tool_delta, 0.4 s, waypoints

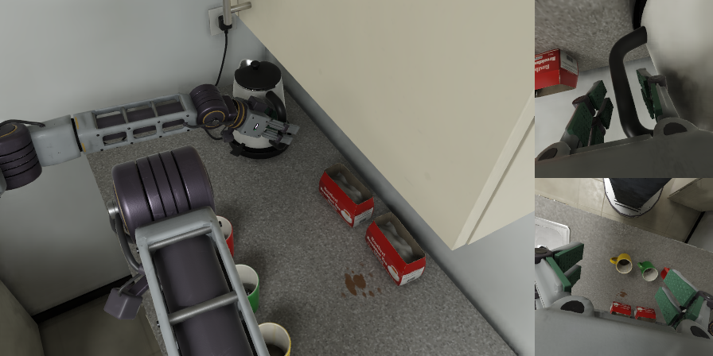R -91 556 267, 0 100 0, -46 0 89, 112. L 34 820 889, 71 60 37, -51 6 86, 50. Camera 956, 0 75 66, 100 0 0

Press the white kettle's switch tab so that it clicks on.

R499501500500500500500 L527500469500500500500
